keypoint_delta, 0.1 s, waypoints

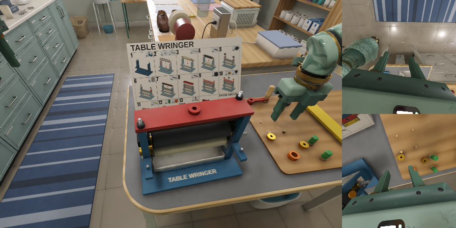R 345 362 351, 0 100 -1, 100 0 6, 50. L -414 213 369, -1 100 0, 7 0 100, 54. Base. Head 7 45. Camera 500, 0 71 70, 100 0 0

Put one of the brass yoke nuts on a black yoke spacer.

R511549498501500501501500501 L500500500499500499499500499 B500500500 E504501
